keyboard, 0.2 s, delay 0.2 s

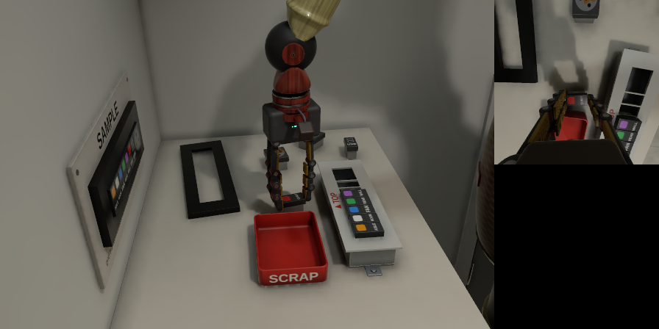R 57 496 749, 0 100 0, 97 0 24, 46. Camera 544, -3 50 87, 100 5 0

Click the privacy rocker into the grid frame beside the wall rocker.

> d16 r26 e2 x14
